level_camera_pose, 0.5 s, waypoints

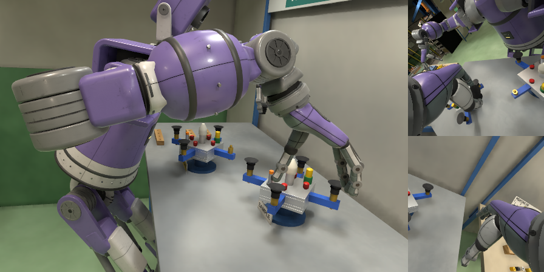R 199 218 468, 0 100 0, 99 0 -12, 96, tips 15 -12 123, 21 106 124, 4 106 125, -13 107 122. L 205 207 961, 2 100 0, 53 -1 85, 8, tips 15 -31 123, 15 -63 124, 6 -45 63, -10 -43 56. Base. Camera 468, 2 31 95, 100 -6 0
R550554367500600500599500488096t500500500i500500500m500500500r500500500 L551552490502600500553499585008t500500500i500500500m500500500r500500500 B500500500

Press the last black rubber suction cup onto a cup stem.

R550555367500600500599500488096 L531568499500600500580500560000t502486496i502514496
